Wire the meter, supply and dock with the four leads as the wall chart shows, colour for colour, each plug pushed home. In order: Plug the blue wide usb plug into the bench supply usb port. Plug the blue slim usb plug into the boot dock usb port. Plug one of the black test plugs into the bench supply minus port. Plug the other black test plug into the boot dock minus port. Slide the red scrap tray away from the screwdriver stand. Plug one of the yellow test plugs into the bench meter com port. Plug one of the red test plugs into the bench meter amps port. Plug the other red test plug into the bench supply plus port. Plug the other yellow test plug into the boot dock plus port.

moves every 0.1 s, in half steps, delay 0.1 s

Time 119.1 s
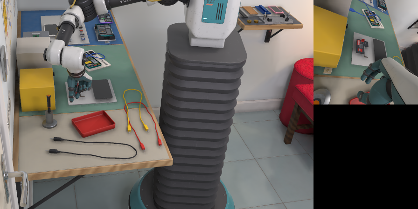C534 R442731594488598486518517597024t515528624i524566625m507566626r490540566l479540559e445662654

B543510532
B540509530
B536508527
B531507523
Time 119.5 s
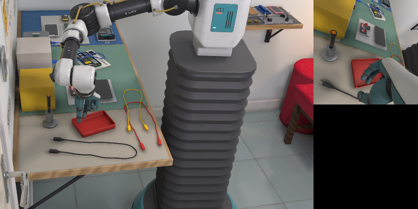C534 R453731564489598484509517598024t515527624i524566625m507566626r490540566l479540559e450662623

B526506519
B520504515
B514503511
B508502507
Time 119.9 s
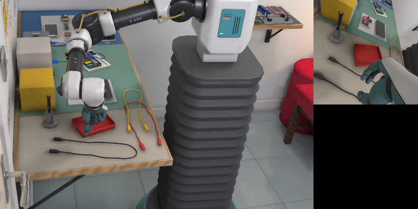C534 R461731548490598484504516599024t515527624i524566625m507566626r490540566l479540559e455661605

hold
hold
hold
hold
